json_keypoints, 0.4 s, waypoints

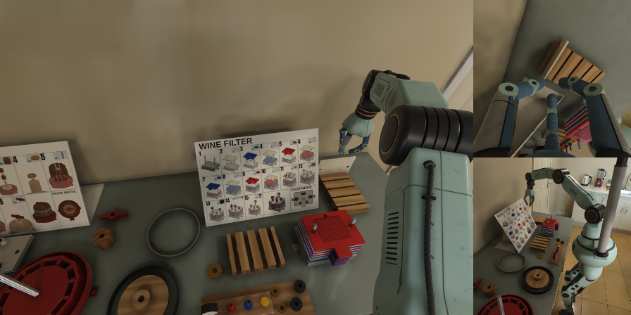R 590 -293 1025, 3 4 -100, -100 -1 -3, 25, tips 0 -21 146, 18 10 147, -18 10 146. Base. Head -9 44. Camera 52 197 1561, 71 -11 -69, -15 -99 0
{"arm": {"points": [586.3, -297.4, 1144.8, 612.2, -292.3, 1025.6, 566.9, -292.8, 1024.3], "thumb": [0.0, -21.2, 146.4], "index": [17.9, 10.2, 146.5], "middle": [-17.6, 10.2, 146.3]}, "base": [0.0, 0.0, 0.000], "head": [-0.155, 0.763]}

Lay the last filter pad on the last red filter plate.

{"arm": {"points": [599.3, -290.4, 1143.9, 621.3, -290.1, 1023.8, 576.0, -290.0, 1024.1], "thumb": [0.0, -20.6, 146.5], "index": [18.1, 10.3, 146.6], "middle": [-17.8, 10.4, 146.4]}}
